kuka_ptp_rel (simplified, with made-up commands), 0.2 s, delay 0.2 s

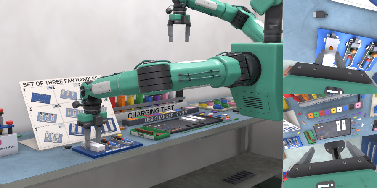R joints 124 10 -88 77 -59 104 -109, 536 36 1236, 0 0 -100, 0 -100 0, 110. L joints 73 91 -85 98 89 -78 7, 448 630 837, 0 0 -100, 1 -100 0, 37. Torso joints 565. Base. Camera -767 1495 1255, 73 -67 -15, -68 -73 0

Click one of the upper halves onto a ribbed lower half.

L: PTP_REL {A1 0.02, A2 -0.02, A3 0.03, A4 -0.05, A5 0.00, A6 -0.07, A7 -0.05}
L: GRIP(52.0)
